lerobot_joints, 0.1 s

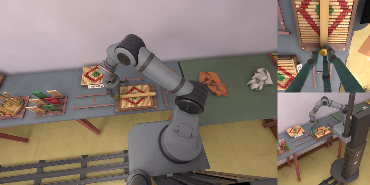R joints 25 -80 60 89 -9 36 -88, 439 277 58, 0 0 -100, -72 -69 0, 28. Torso joints 779. Base. Head -6 61. Camera 5 162 860, 48 -5 -87, -11 -99 0
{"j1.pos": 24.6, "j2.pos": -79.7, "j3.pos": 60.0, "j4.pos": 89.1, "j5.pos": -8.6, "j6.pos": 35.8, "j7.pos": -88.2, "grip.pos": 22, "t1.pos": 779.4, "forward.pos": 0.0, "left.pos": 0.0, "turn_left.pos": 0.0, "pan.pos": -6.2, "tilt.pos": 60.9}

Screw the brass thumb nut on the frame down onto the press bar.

{"j1.pos": 26.5, "j2.pos": -81.7, "j3.pos": 61.0, "j4.pos": 87.0, "j5.pos": -9.0, "j6.pos": 37.0, "j7.pos": -60.8, "grip.pos": 20, "t1.pos": 780.9, "forward.pos": 0.0, "left.pos": 0.0, "turn_left.pos": 0.0, "pan.pos": -6.2, "tilt.pos": 60.9}
